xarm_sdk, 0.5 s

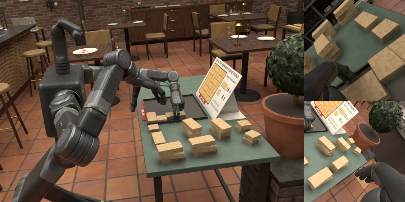R 332 -290 349, 0 0 -100, 94 35 0, 96, tips 15 -12 123, 21 106 124, 4 106 125, -13 107 122, -28 104 102. L 571 213 27, 0 0 -100, 8 100 0, 51, tips 15 -14 125, 24 -79 125, 7 -79 125, -10 -42 56, -22 -42 51. Base. Camera 198 -1231 783, 15 90 -41, 98 -19 -7
right.set_servo_cartesian([332.1, -290.3, 348.9, 179.8, -0.2, 110.3])
right.set_gripper_position(850)
right.move_thumb(14.9, -12.0, 123.1)
right.move_index(21.1, 105.7, 124.2)
right.move_middle(3.9, 106.3, 125.3)
right.move_ring(-12.5, 106.7, 121.6)
right.move_little(-28.2, 104.4, 102.2)
left.set_servo_cartesian([570.8, 212.8, 26.9, 179.7, 0.2, 175.5])
left.set_gripper_position(450)
left.move_thumb(15.0, -13.5, 124.6)
left.move_index(24.1, -79.5, 125.4)
left.move_middle(6.7, -79.3, 125.4)
left.move_ring(-10.4, -42.0, 55.9)
left.move_little(-21.9, -41.6, 51.0)
base.move(0.0, 0.0, 0.0)

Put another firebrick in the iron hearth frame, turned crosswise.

right.set_servo_cartesian([331.9, -290.4, 348.9, 179.8, -0.2, 110.3])
left.set_servo_cartesian([569.5, 211.8, 26.6, 179.7, 0.2, 175.5])
left.set_gripper_position(320)
left.move_thumb(17.7, -42.5, 118.6)
left.move_index(23.1, -67.4, 124.4)
left.move_middle(5.7, -63.3, 121.4)
left.move_ring(-10.7, -42.3, 55.6)
left.move_little(-21.3, -41.6, 51.7)
base.move(0.0, -0.1, 0.0)
